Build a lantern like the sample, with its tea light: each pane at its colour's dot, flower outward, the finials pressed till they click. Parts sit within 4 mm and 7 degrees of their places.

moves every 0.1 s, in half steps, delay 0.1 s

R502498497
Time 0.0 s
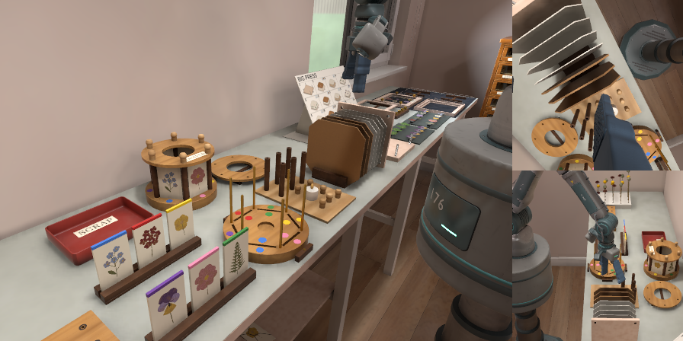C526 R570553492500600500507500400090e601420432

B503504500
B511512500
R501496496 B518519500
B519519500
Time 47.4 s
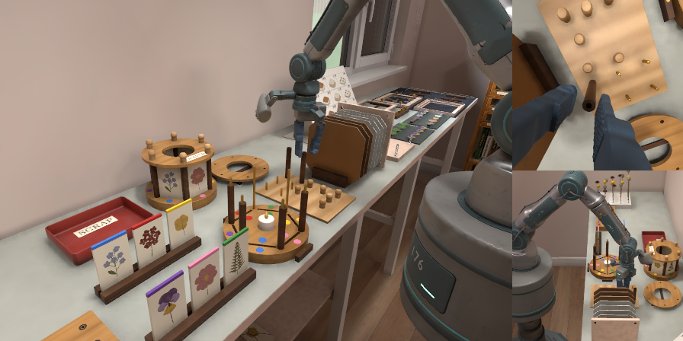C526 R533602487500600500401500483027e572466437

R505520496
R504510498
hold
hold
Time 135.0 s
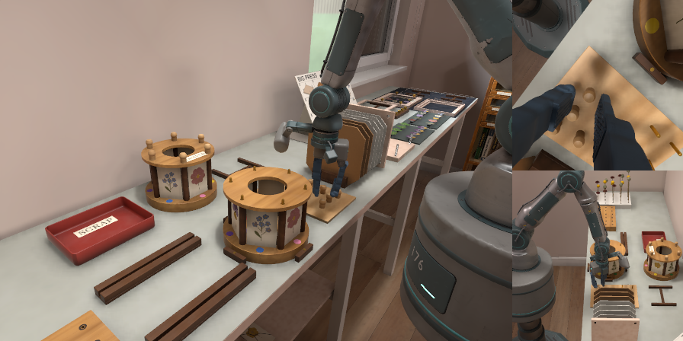C526 R542615452500600500403500525029e568462428

R504526498
R504520498
R505516496500498500471
R504508498
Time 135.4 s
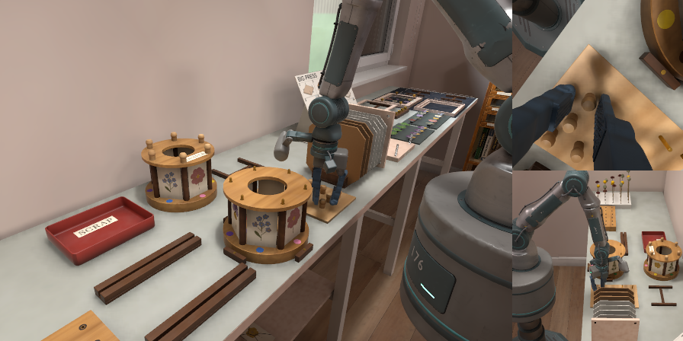C526 R543622452500600500403500525029e564467431

hold
hold
R501494498
R501474498
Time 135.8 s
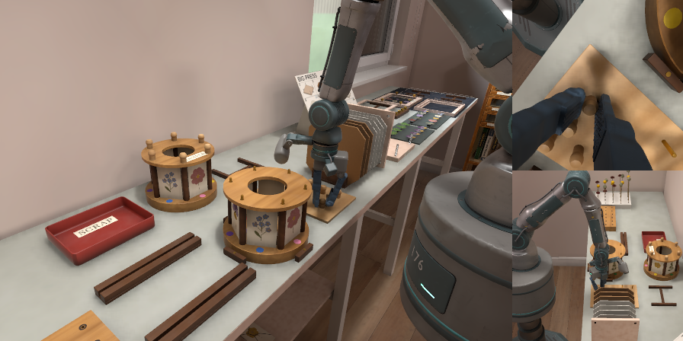C526 R543623452500600500403500525017e564467432

R498448496500496500500
R488422489500482500500
R477408481500466500500
R467408474500452500500
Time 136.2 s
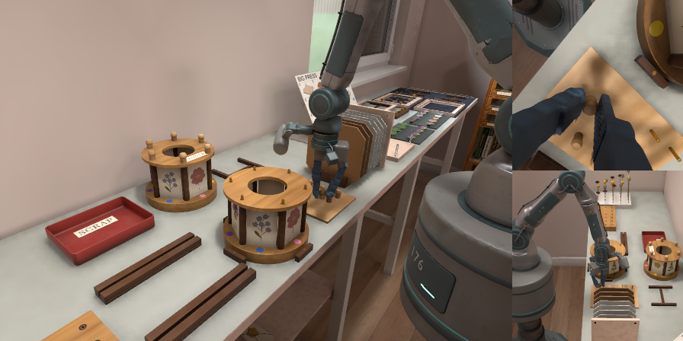C526 R542613451500600500402500519017e569461426

R460416470500442500500
R455426466500436500500
R454434465497434500500
R452440464497432500500
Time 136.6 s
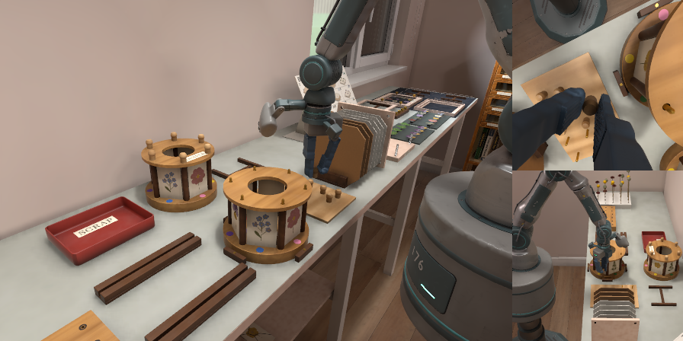C526 R533595445500600501402500478017e575451412

R451448466497432500500
R452458464500432500500
R457472467500438500500
R468490475499456502500
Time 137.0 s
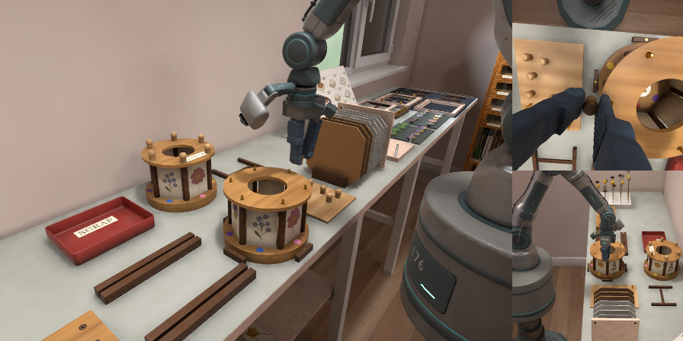C526 R522584438500600500426500433017e576448405

R483506486497474500500
R495508494499488502500
hold
hold
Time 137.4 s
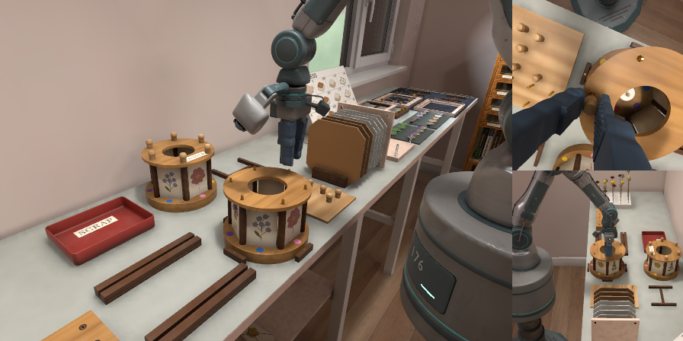C526 R517584434500600500443500418017e574449404

hold
R501502498499500502500
R501508498496500502500
R504514498
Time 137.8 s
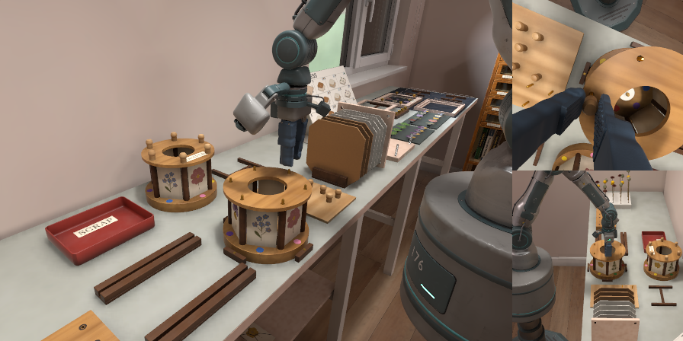C526 R517584434499600499443499418017e574449404

R504518498
R504518498
R501516498
R501512498
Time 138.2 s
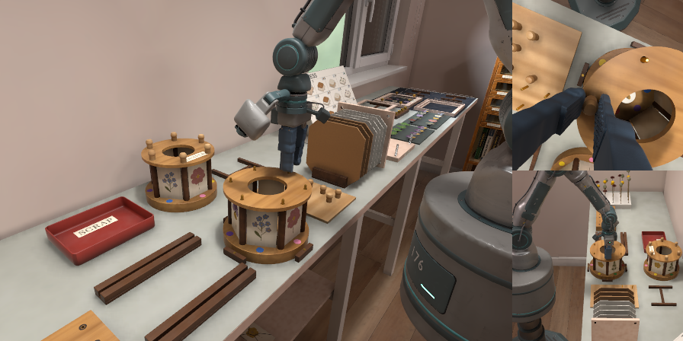C526 R518589434499600498443498418017e572450406

R501510498
R504514498
R502516497
R502516497
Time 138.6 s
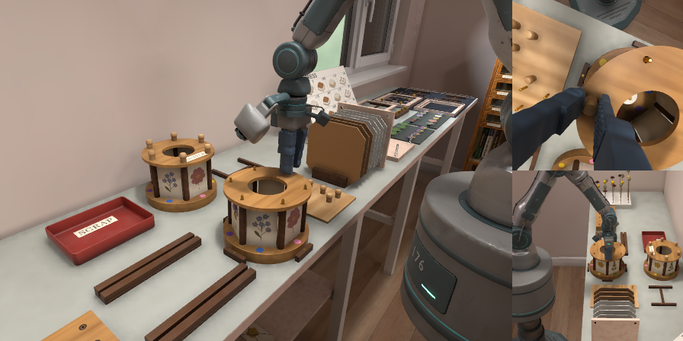C526 R518590434498600499443498418017e571451406

hold
hold
hold
R502506497
R502502497499500502511
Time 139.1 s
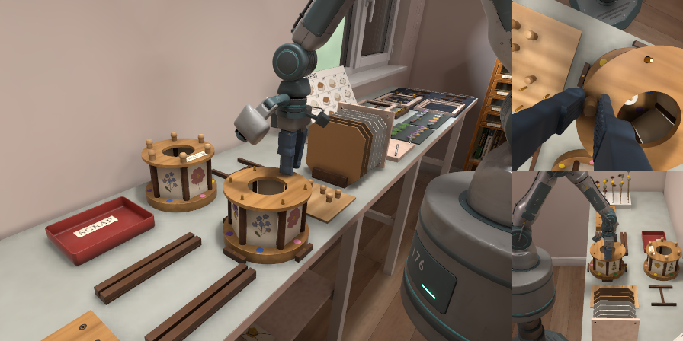C526 R518590434499600499443498418017e570451406

R502500497
hold
hold
R503492500
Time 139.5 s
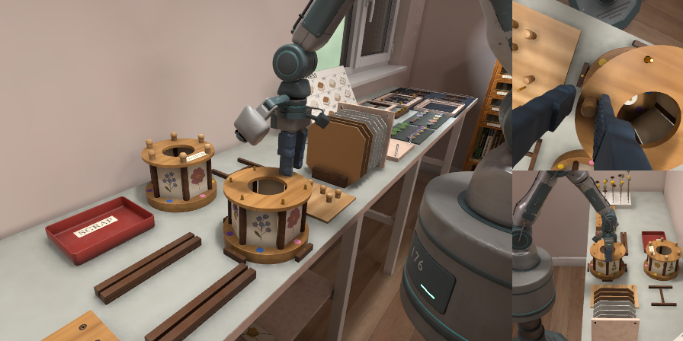C526 R518591434498600498443498418029e571451406

R501470496
R500448497
R504446508500502500500
R510462524501504498500
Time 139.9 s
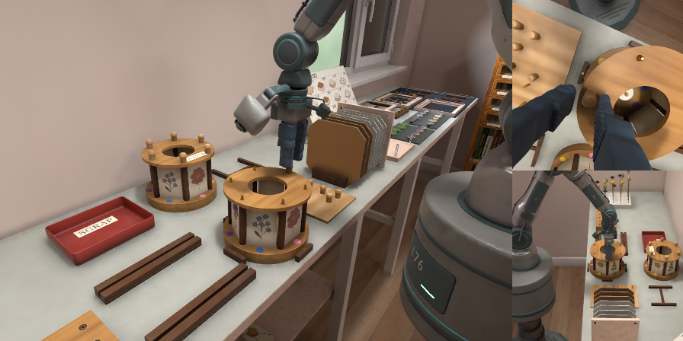C526 R518583434498600498443497418029e576448404

R519494553501510498500
R525526576501516498500
R529550584501516498500
R529562581501516498500
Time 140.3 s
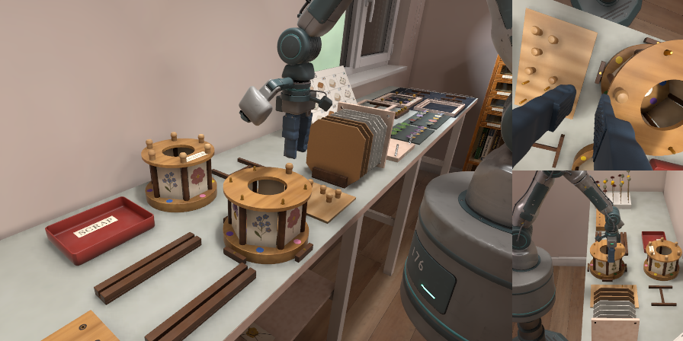C526 R521585447499600499436498423029e575449409

R526572574503514500500
R525578569503512500500
R521582557503512500500
R517582546503510500500
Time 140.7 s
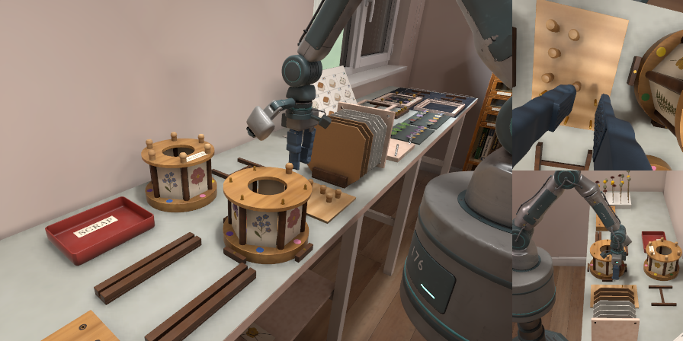C526 R527603464500600499428499431029e568461426

R512566528
R506544512503502500500
R503520502
hold
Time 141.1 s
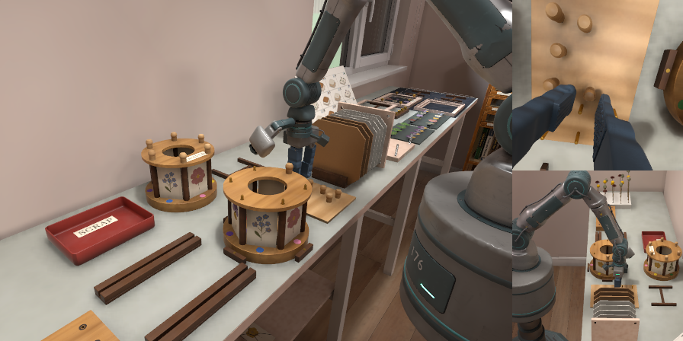C526 R528614468500600500426500433029e564468433

hold
R502496497
R502498497
R501510498
R503522500
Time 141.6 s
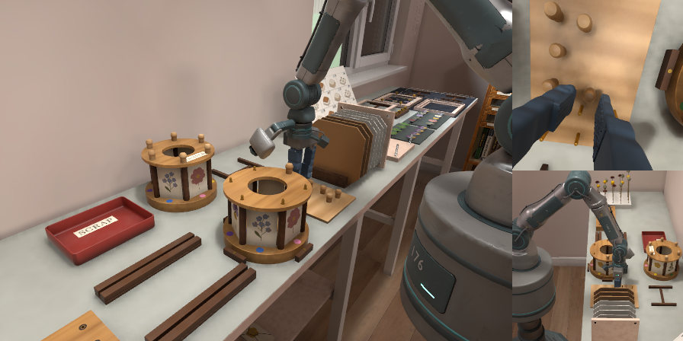C526 R528615468500600500426500433029e563469433

R503528500
R503526500
R503522500
R504516501
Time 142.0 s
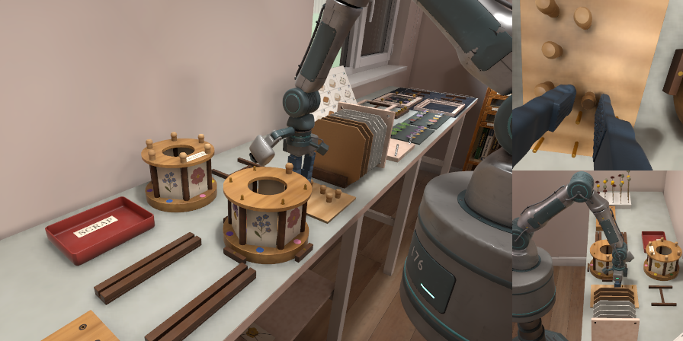C526 R528621469500600500426500433029e561473436

R504508501
hold
hold
R501496498500500503471
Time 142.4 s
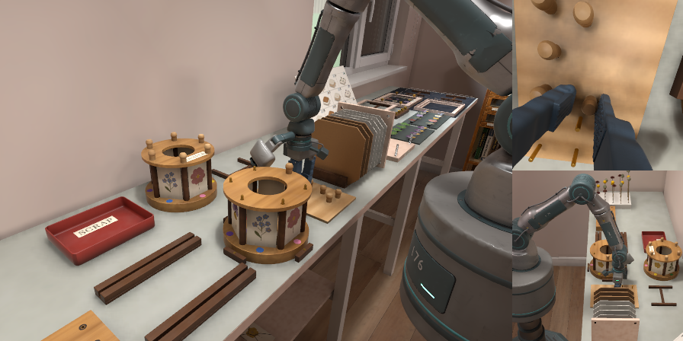C526 R529623469500600500426500433029e561474437

hold
R501498498500500500500
hold
R501494498
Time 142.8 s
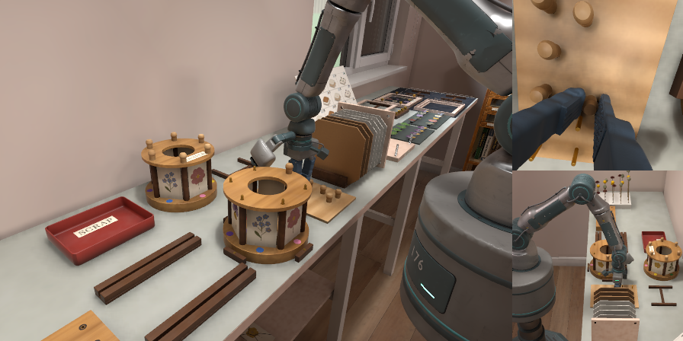C526 R529623469500600500426500433017e561474437

R502474497
R501448496
R494420484
R486404471
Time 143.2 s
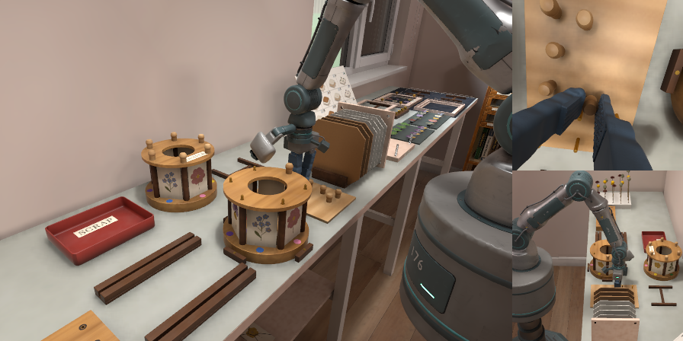C526 R528613468499600500426500433017e565467432

R475404456
R470414442
R464424433
R460432425
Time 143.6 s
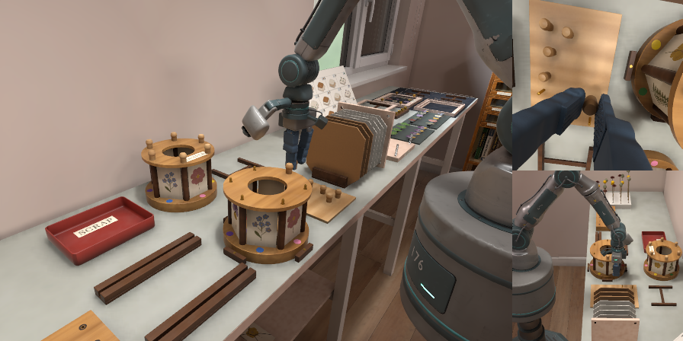C526 R521594456500600501426500433017e569456418

R456440420
R454448416
R452456412
R450462411
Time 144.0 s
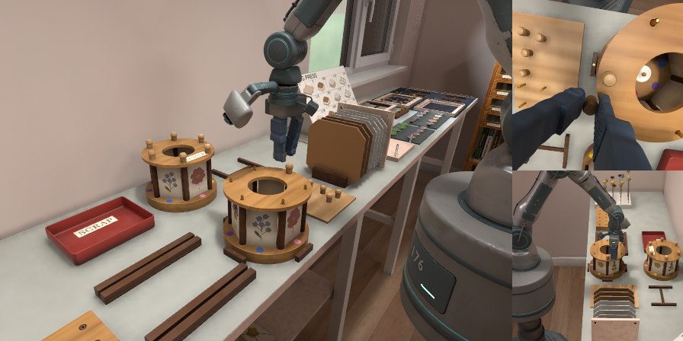C526 R511583438500600501426501433017e571451406

R449470408
R448476407
R448484407
R448492407
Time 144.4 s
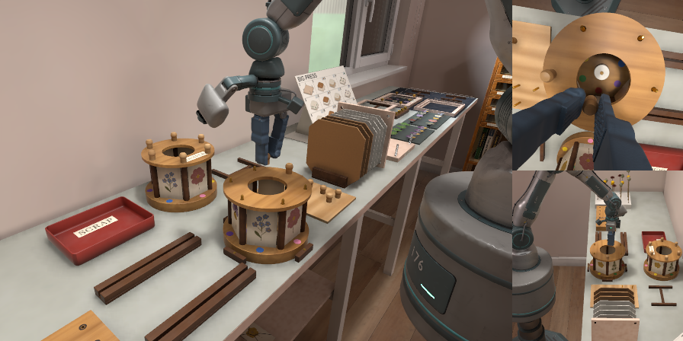C526 R500578419500600501426501433017e568450396

R451506410
R455520417
R470528445
R485528472
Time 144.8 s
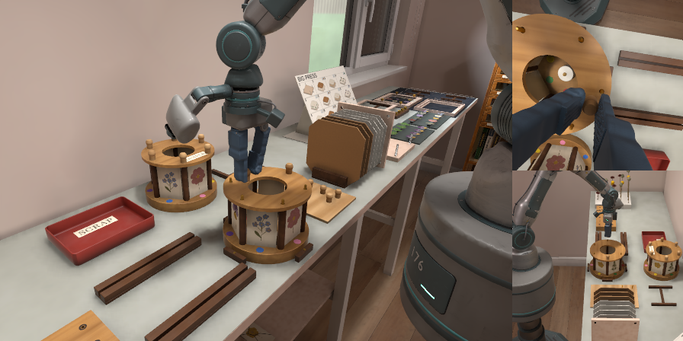C526 R491581403500600501426501433017e563452391

R496518492
hold
hold
hold
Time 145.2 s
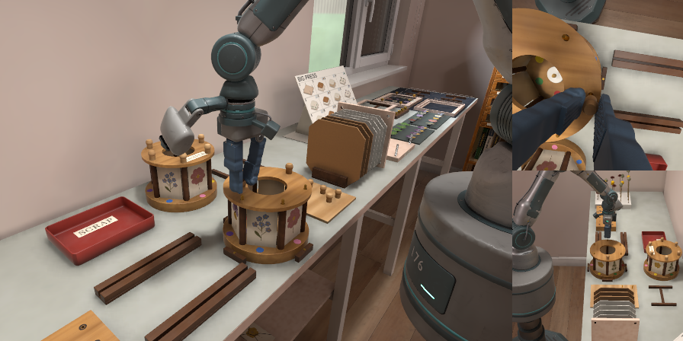C526 R490584401500600500426500433017e559454390

hold
hold
hold
R502498501
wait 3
R504500498498500503500
R506504499498500506500
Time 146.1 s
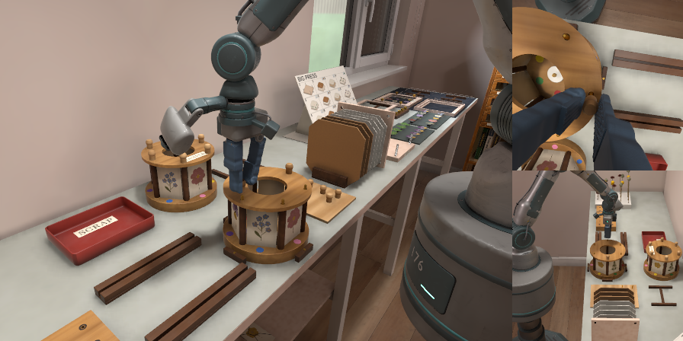C526 R490584401500600500426500432017e559454390

R504510501
R503516500499500502500
R503520500
R503518500
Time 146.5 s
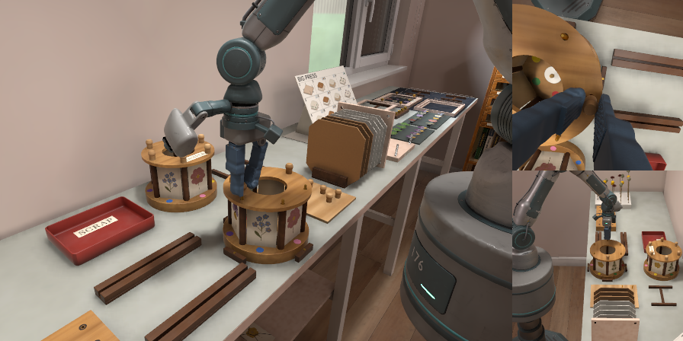C526 R490587401497600499426497432017e558455391

R503514500
R503510500
R503512500
R503516500
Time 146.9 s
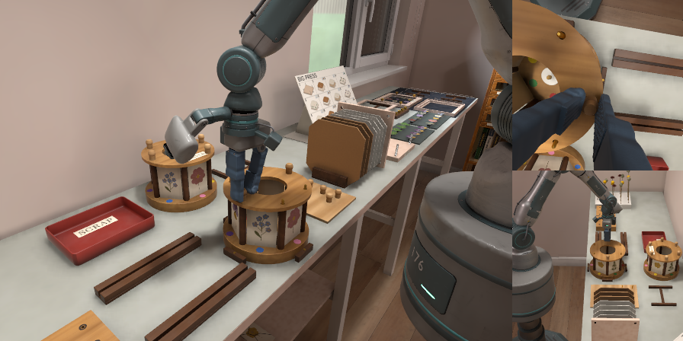C526 R490589401497600499426497433017e557456391

hold
hold
hold
hold
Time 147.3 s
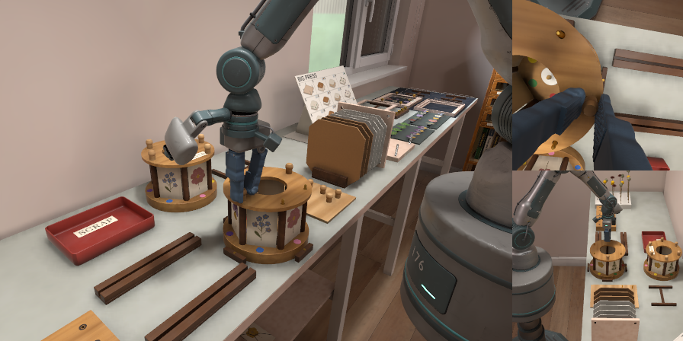C526 R490590401497600499426497433017e557456391

R504506498
R503502500499500502512
hold
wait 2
R503492500
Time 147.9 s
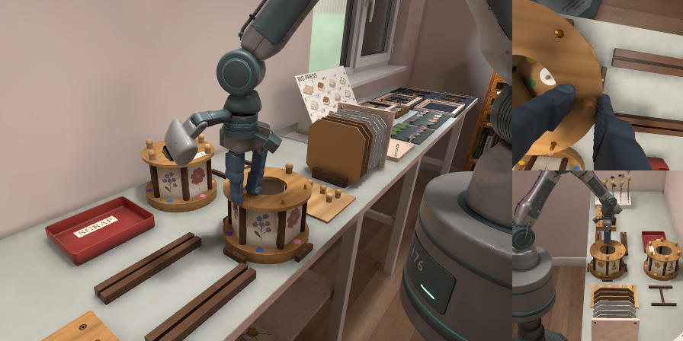C526 R490591401497600499426497432029e557456391

R502472497
R501450498
R508442506
R519448521
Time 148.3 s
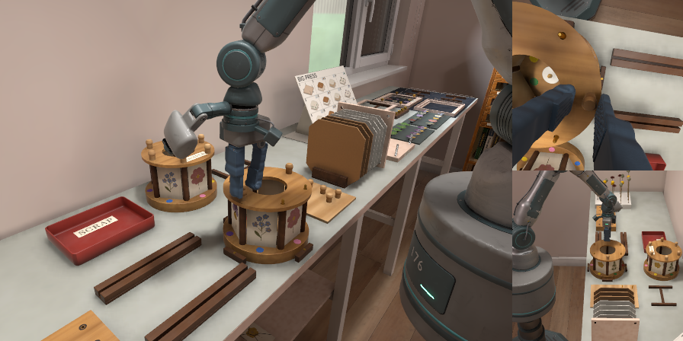C526 R490586401496600498426496433029e560454390

R539462545501500498500
R557474565
R568486574
R570494578501500498500
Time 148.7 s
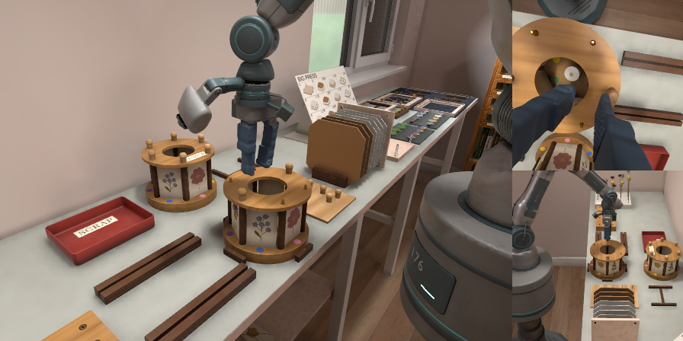C526 R497577410497600499426497432029e569449393

R568502577
R568506577
R569512575
R569516575502500497500
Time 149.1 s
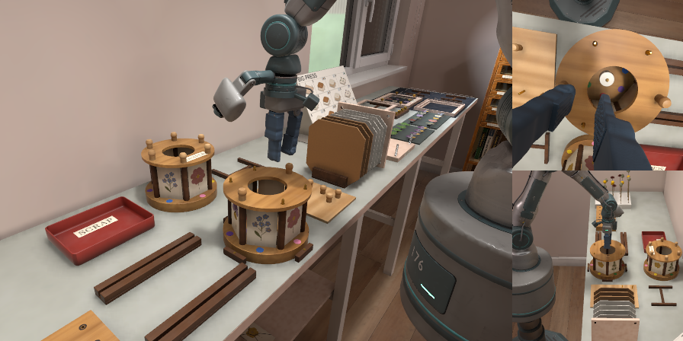C526 R512578427497600499426497432029e576447399

R568522574
R566526573
R566532573
R565538570502500497500
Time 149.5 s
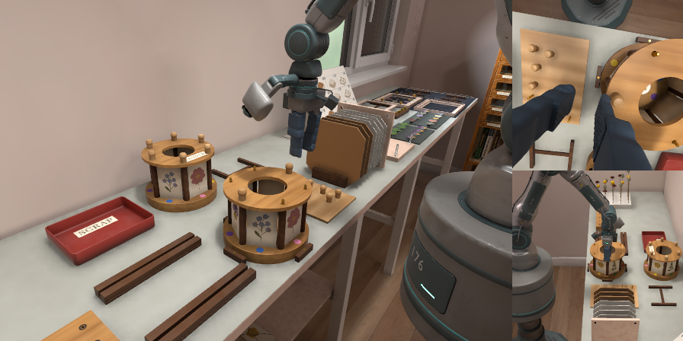C526 R527583446498600499426498432029e580448410

R559544569
R557552565
R554562560
R548570553
